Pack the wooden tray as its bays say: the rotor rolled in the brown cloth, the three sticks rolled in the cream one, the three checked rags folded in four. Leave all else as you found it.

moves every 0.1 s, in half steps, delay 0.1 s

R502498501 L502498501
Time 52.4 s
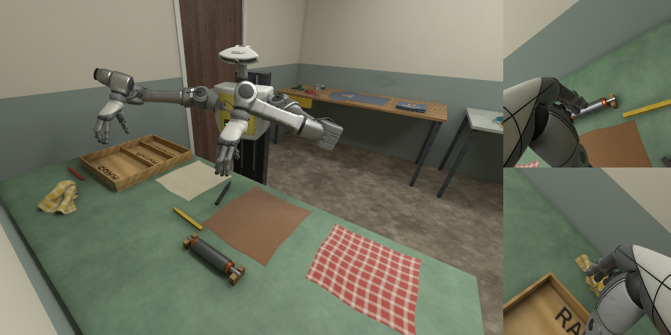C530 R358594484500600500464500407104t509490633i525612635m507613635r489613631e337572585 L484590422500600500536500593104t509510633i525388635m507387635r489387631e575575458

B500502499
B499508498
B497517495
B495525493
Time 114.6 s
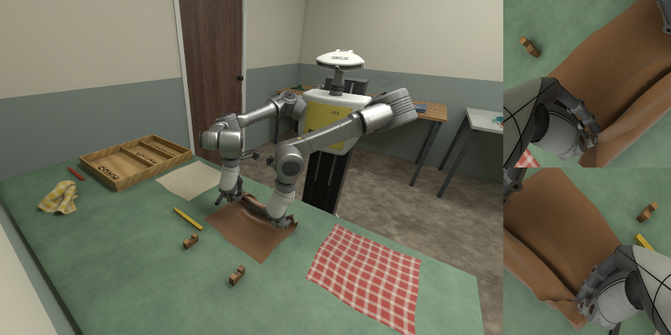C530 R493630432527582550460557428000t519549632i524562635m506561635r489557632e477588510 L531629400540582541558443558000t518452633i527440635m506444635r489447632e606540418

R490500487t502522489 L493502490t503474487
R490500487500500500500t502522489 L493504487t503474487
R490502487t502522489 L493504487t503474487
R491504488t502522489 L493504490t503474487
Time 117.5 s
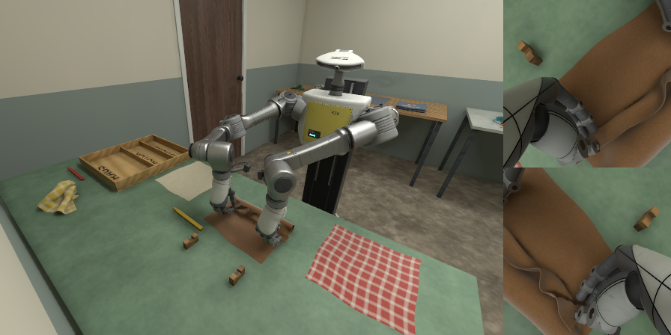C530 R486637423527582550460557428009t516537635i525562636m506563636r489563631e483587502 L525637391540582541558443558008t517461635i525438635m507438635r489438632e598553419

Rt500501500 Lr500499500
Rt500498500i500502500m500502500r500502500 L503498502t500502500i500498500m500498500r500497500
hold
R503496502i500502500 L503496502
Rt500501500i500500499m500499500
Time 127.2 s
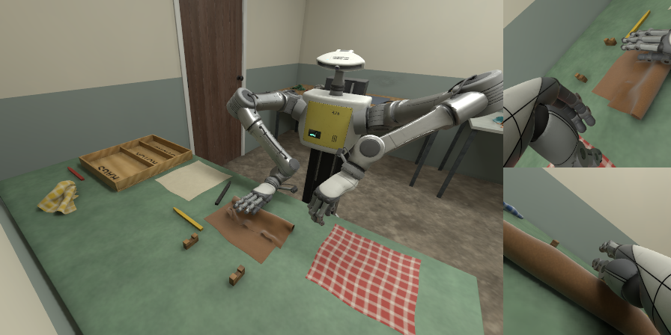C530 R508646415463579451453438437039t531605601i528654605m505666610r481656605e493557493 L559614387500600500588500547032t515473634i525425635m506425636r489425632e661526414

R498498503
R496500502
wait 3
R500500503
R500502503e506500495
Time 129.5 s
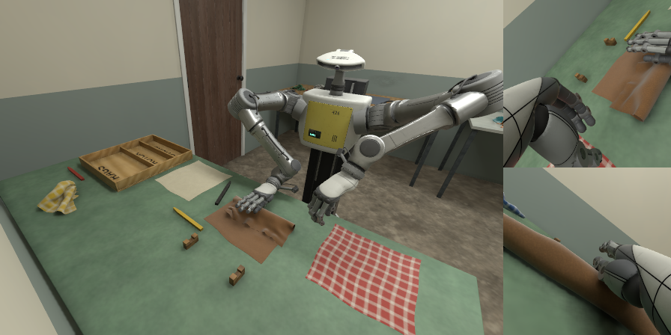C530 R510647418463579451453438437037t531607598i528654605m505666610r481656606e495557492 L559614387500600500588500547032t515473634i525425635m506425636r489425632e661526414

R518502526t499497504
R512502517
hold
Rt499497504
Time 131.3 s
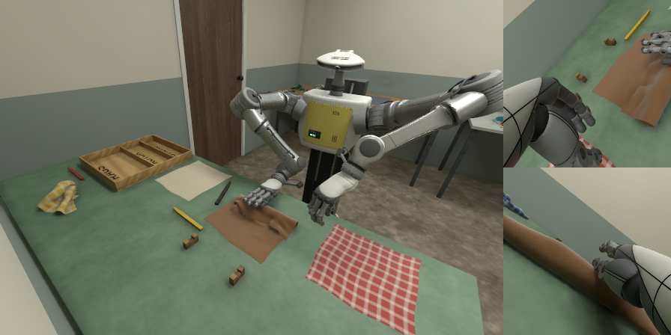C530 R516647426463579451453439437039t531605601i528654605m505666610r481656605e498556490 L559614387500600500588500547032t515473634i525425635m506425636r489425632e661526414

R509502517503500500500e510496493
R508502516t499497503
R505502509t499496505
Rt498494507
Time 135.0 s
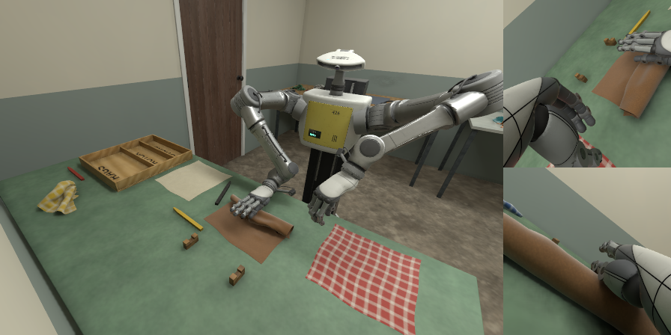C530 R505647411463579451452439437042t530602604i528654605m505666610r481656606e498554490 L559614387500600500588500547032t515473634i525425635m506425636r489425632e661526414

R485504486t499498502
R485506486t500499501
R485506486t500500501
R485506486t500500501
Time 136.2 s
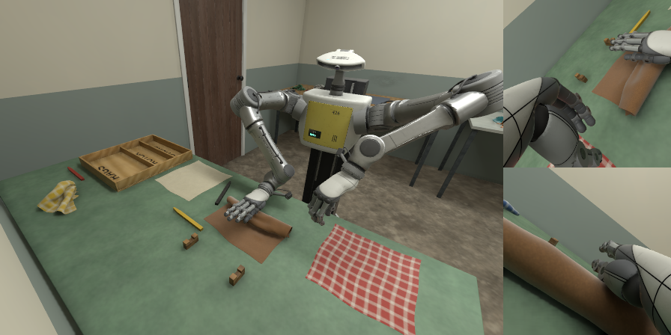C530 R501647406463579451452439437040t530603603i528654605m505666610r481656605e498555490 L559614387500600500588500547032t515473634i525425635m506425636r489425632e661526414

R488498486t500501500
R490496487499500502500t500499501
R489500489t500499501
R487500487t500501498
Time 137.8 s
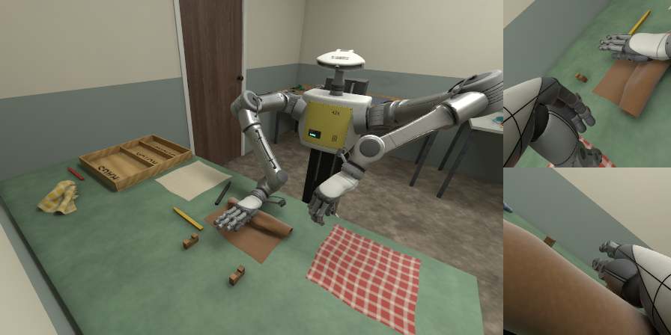C530 R494647396462578450453437438039t531605601i528654605m505666610r481656606e498558489 L559614387500600500588500547032t515473634i525425635m506425636r489425632e661526414

R512476517
R524480531501500498500
R533484546502500497500
R537488554504500498500
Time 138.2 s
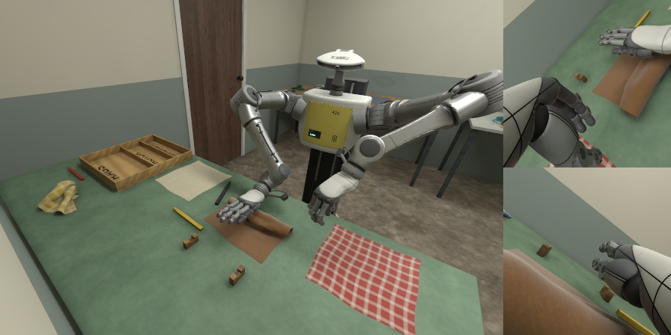C530 R497642400462578450453438437039t531605601i528654605m505666610r481656606e497553490 L559614387500600500588500547032t515473634i525425635m506425636r489425632e661526414

R542492557504500498500
R545500560
R545506560
R537510551
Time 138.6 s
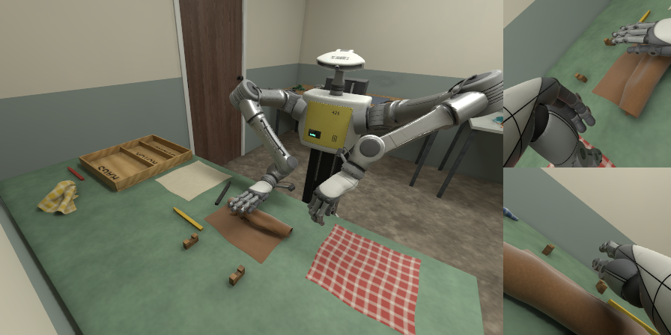C530 R505641412464580452452439436039t531605601i528654605m505666610r481656605e497549492 L559614387500600500588500547032t515473634i525425635m506425636r489425632e661526414

R525512537
R514518521
R507522510
R504520505
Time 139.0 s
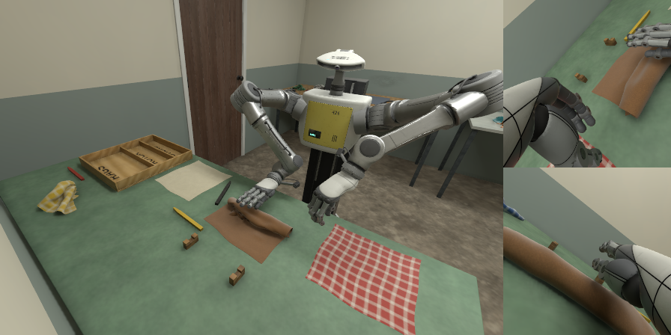C530 R511643420464580452452439436039t531605601i528654605m505666610r481656605e498550491 L559614387500600500588500547032t515473634i525425635m506425636r489425632e661526414

R500516503
R499510502
R497504500
R494502495t500499501
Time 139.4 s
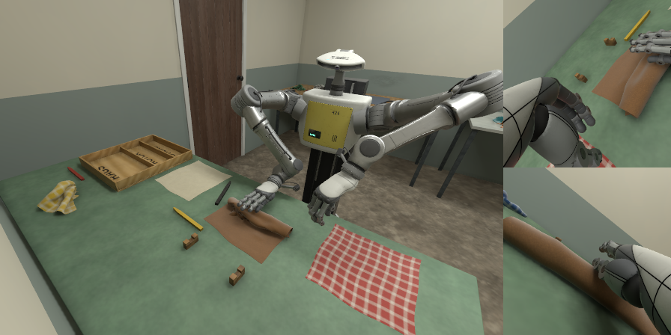C530 R511647420464580452452440436038t531606600i528654605m505666610r481656605e498554490 L559614387500600500588500547032t515473634i525425635m506425636r489425632e661526414

R490500490
R488498486t499498502
R485498483497500500500t499497503
R483498482t499497504
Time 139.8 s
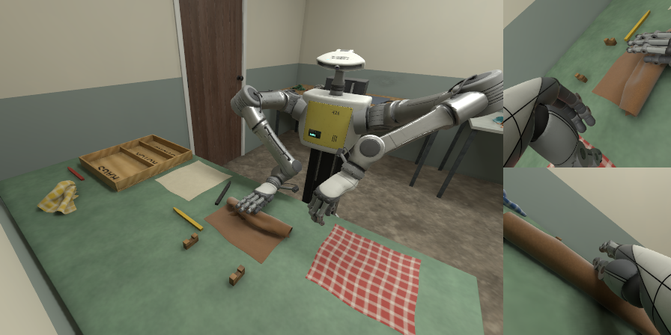C530 R510647417464580452452440436038t531606599i528654605m505666610r481656606e498554490 L559614387500600500588500547032t515473634i525425635m506425636r489425632e661526414

R482500481
R482500481t499496505
R482500481
R485500483499500502500
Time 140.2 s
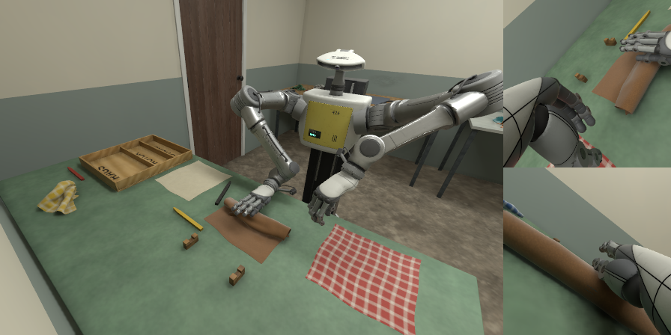C530 R506647413463579451453439437039t531605600i528654605m505666610r481656606e498554490 L559614387500600500588500547032t515473634i525425635m506425636r489425632e661526414

R484500485
R485500483
R483500482
R485500483
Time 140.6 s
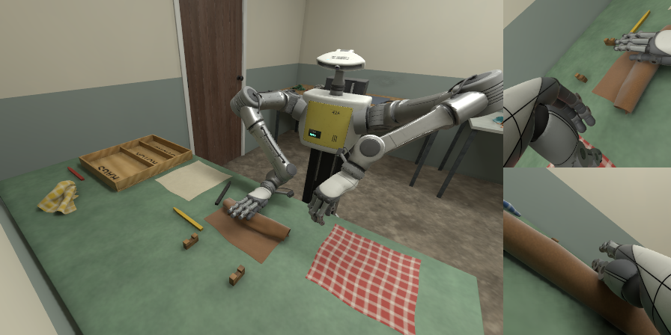C530 R503647409463579451453438437040t530604602i528654605m505666610r481656606e498555490 L559614387500600500588500547032t515473634i525425635m506425636r489425632e661526414

R483500482
R483502482
R483502482
R485502483
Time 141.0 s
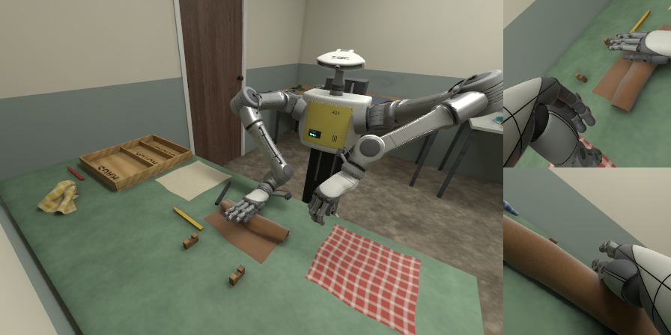C530 R500647405463579451453438437040t530604602i528654605m505666610r481656606e497555490 L559614387500600500588500547032t515473634i525425635m506425636r489425632e661526414

R483502482t500498502
R483504482
R482504484t500498501
R483504482
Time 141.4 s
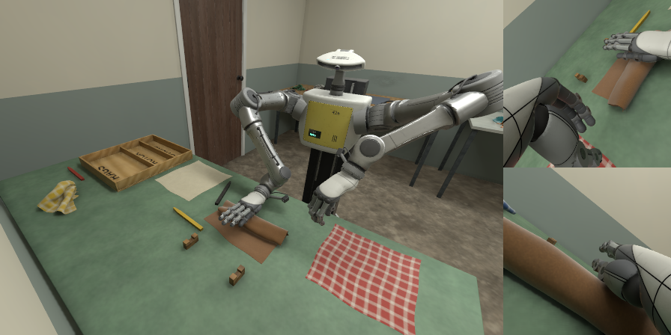C530 R497646400463579451453439437039t530605601i528654605m505666610r481656606e497556490 L559614387500600500588500547032t515473634i525425635m506425636r489425632e661526414

R483504482
R483506482
R483506482t500499502
R490504490t500499502
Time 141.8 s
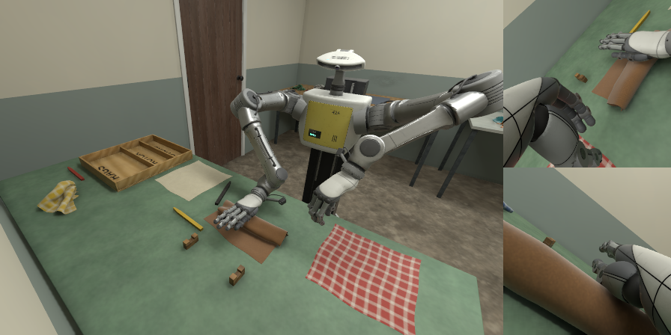C530 R493647396463579451453439437040t530604601i528654605m505666610r481656605e498557489 L559614387500600500588500547032t515473634i525425635m506425636r489425632e661526414

Rt500500501
Rt500499501
Rt500501500
hold
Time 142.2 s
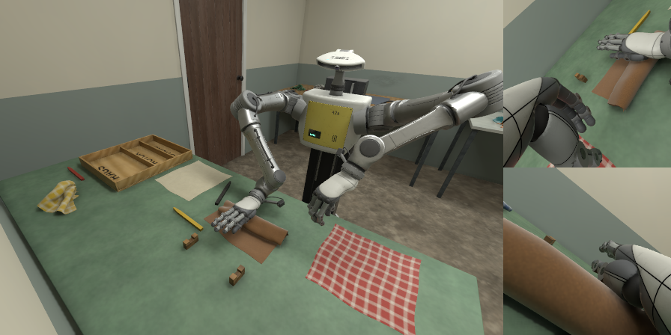C530 R492647394463579451453439437041t530603603i528654605m505666610r481656606e498559489 L559614387500600500588500547032t515473634i525425635m506425636r489425632e661526414

Rt500501499
Rt500501498
Rt500501499
hold
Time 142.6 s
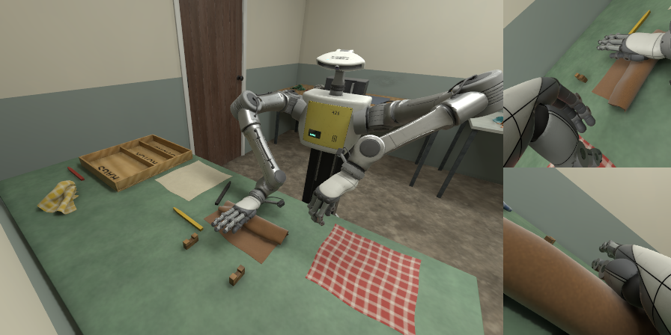C530 R492647394463579451453438437040t530604602i528654605m505666610r481656606e498559489 L559614387500600500588500547032t515473634i525425635m506425636r489425632e661526414

hold
R499498502
hold
hold
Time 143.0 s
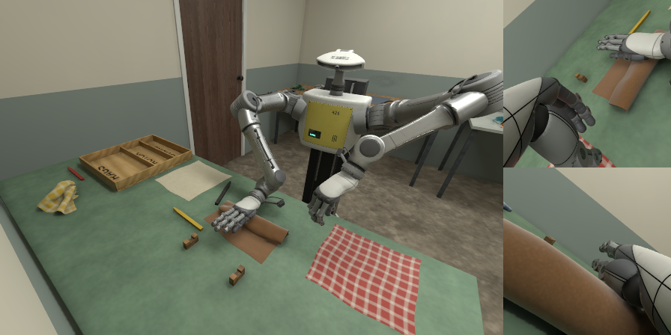C530 R492647394463579451453438437040t530604602i528654605m505666610r481656606e498559489 L559614387500600500588500547032t515473634i525425635m506425636r489425632e661526414

R504486505
R505476509
R509472517
R514476524501500498500
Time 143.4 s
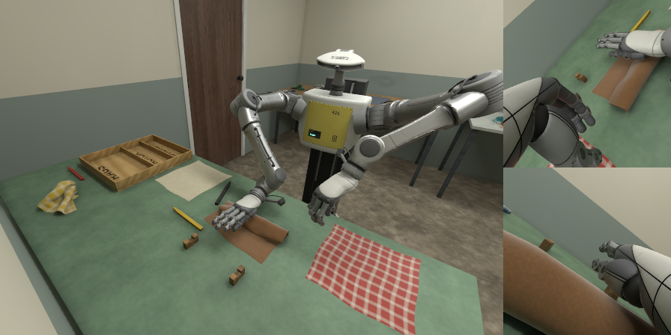C530 R493645395463579451453438437040t530604602i528654605m505666610r481656605e498557489 L559614387500600500588500547032t515473634i525425635m506425636r489425632e661526414

R526480538
R538484552504500498500e505472504
R545492560
R545502560
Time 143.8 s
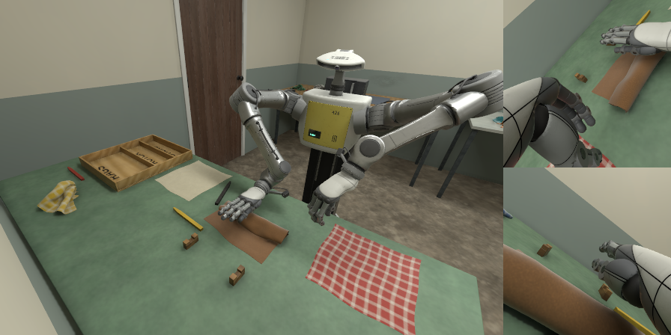C530 R498641402464579451452439436040t530604602i528654605m505666610r481656605e497550491 L559614387500600500588500547032t515473634i525425635m506425636r489425632e661526414

R536510548
R524516534
R513522520
R505524509
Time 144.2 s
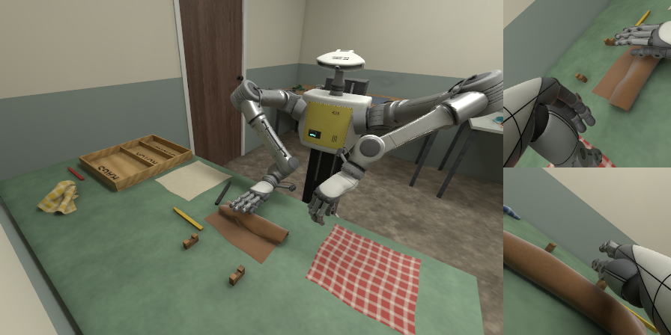C530 R506642412464580452452440436040t530604601i528654605m505666610r481656605e498549491 L559614387500600500588500547032t515473634i525425635m506425636r489425632e661526414

R501522506
R499516504
R499510502
R498506499
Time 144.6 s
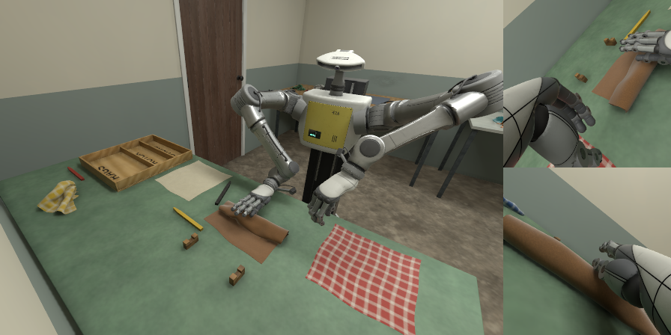C530 R506647414464580452452440436038t531606600i528654605m505666610r481656606e498553490 L559614387500600500588500547032t515473634i525425635m506425636r489425632e661526414

R495502494
R490500490499500502500
R487500485t499496504
R483498482t499497503
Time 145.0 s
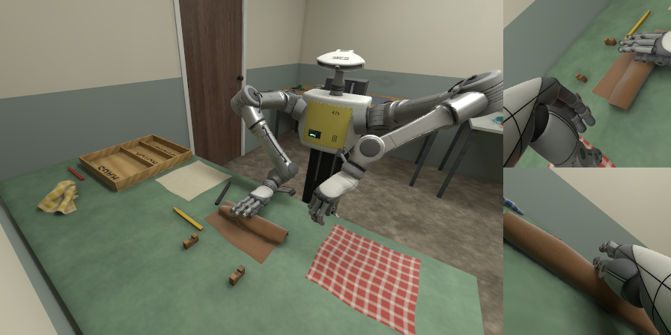C530 R505648412463579452453439436037t531607599i528654605m505666610r481656606e498554490 L559614387500600500588500547032t515473634i525425635m506425636r489425632e661526414

R482500481498500499500t499496505
R481502478t499496504
R481502478500500500500t499495506
R482502481t498494507
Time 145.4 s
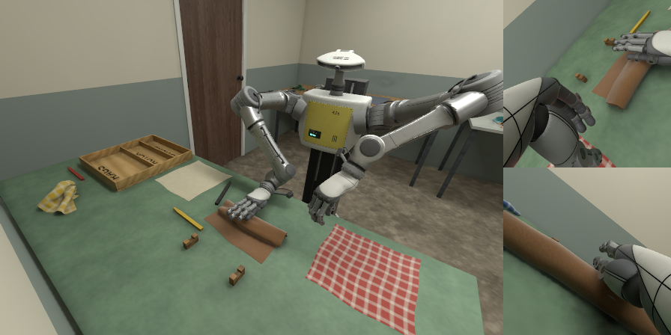C530 R502647407463579451453438437037t531607598i528654605m505666610r481656605e498555490 L559614387500600500588500547032t515473634i525425635m506425636r489425632e661526414

R483504482t499495506
R483504482500500500500t499495506
R485504483
R485506483t498494507
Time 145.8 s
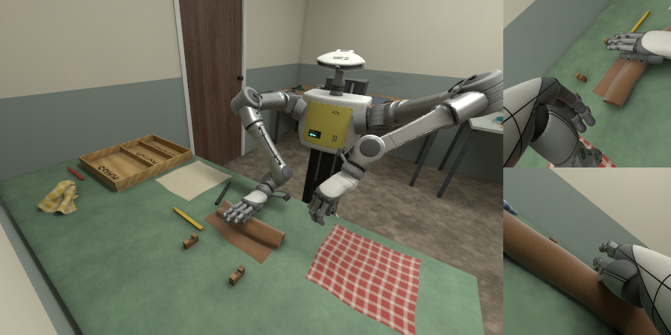C530 R499647403463579451453438437038t531606599i528654605m505666610r481656605e498556489 L559614387500600500588500547032t515473634i525425635m506425636r489425632e661526414

R483506482
R482506481t499495506
R482508481
R482508481
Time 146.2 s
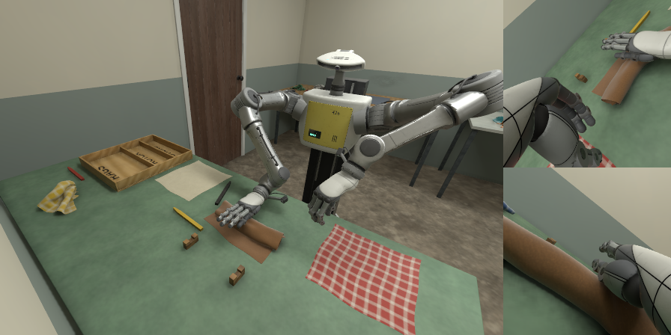C530 R495646399463579451453439437040t530604602i528654605m505666610r481656605e498556489 L559614387500600500588500547032t515473634i525425635m506425636r489425632e661526414

R485506481t499496504
R487506485t499496504
R492506491t499497503
Rt499498502
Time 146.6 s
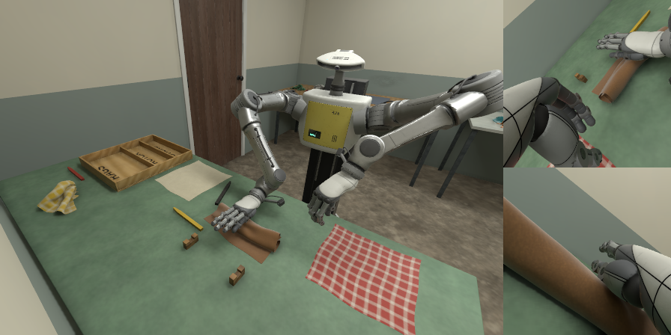C530 R492646394464579451452439437041t530603603i528654605m505666610r481656606e498558489 L559614387500600500588500547032t515473634i525425635m506425636r489425632e661526414

hold
Rt500498502
hold
Rt500498502
R500498503
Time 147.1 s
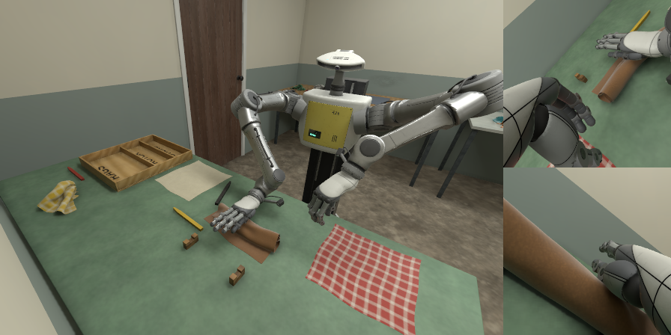C530 R492646394464579451452439437040t530604602i528654605m505666610r481656606e498558489 L559614387500600500588500547032t515473634i525425635m506425636r489425632e661526414

R502488504t500498502
R504478508
R507470513t500501500
R518468526500500500500t500502498
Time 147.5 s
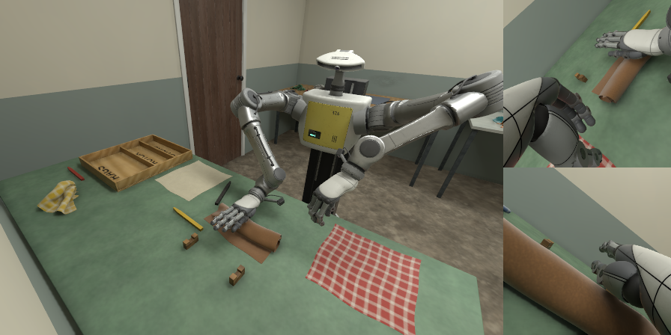C530 R492644394463579451453439437042t530602603i528654605m505666610r481656606e498556489 L559615387500600500588500547032t515473634i525425635m506425636r489425632e661526414

R526472538501500498500
R532488547
R535506550
R524518534
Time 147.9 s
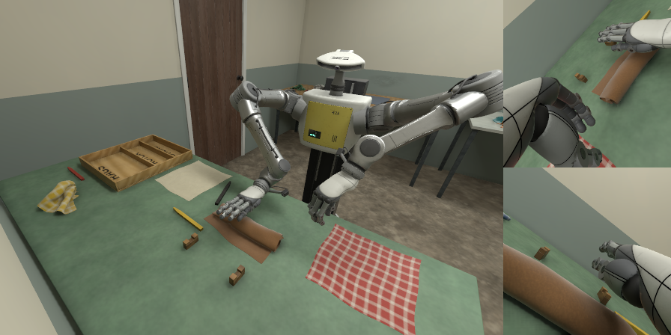C530 R497639401464579451452439437039t530604601i528654605m505666610r481656605e497550492 L559614387500600500588500547032t515473634i525425635m506425636r489425632e661526414

R512522517503500500500
R505526506
R502524504
R499518504
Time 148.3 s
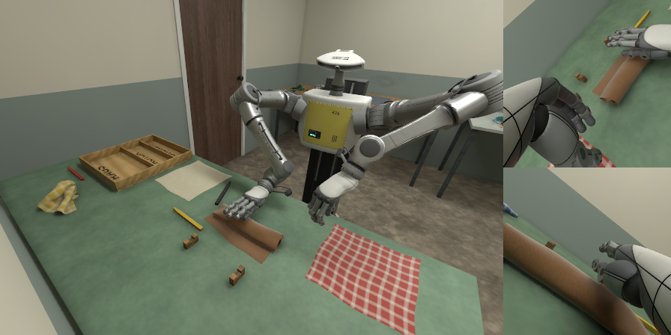C530 R501644406464580452452440436040t530604601i528654605m505666610r481656605e497552491 L559614387500600500588500547032t515473634i525425635m506425636r489425632e661526414

R498512503
R497508500
R497504498
R494502495t500500501
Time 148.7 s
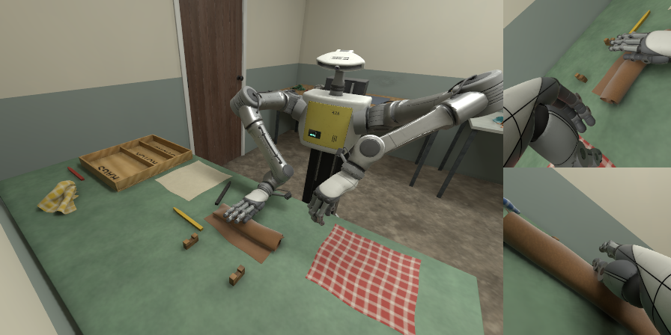C530 R500647405464580452452440436038t531605600i528654605m505666610r481656606e497555490 L559614387500600500588500547032t515473634i525425635m506425636r489425632e661526414

R489500489499500502500
R485498483t500498502
R485498481t500501499
R485496481497500500500
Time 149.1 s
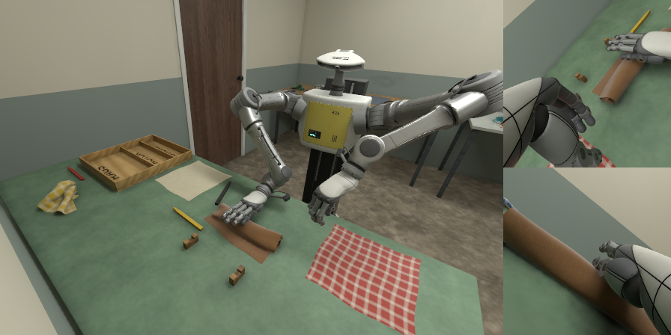C530 R498647403463579452453439436039t531605600i528654605m505666610r481656606e498556490 L559614387500600500588500547032t515473634i525425635m506425636r489425632e661526414

R482496481t501502497
R483496482
R485496483t499498503
R485498483t499496505
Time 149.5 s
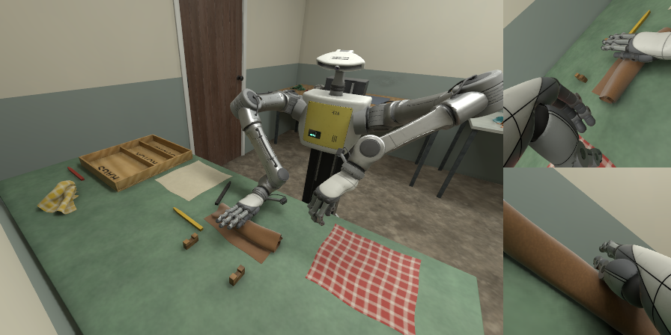C530 R495647398463579451453438437036t531608597i528654605m505666610r481656606e498557489 L559614387500600500588500547032t515473634i525425635m506425636r489425632e661526414

R483500482
R483502482t499497503
R485502483t499497503
R485504483t499497504
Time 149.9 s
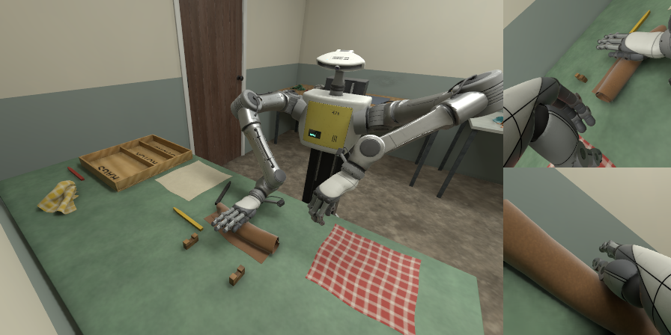C530 R492647394463579451453438437038t531606600i528654605m505666610r481656606e498558489 L559614387500600500588500547032t515473634i525425635m506425636r489425632e661526414

R483506482t499498503
R483506482t499497503
R483502482t499497503
R485502483t499497503
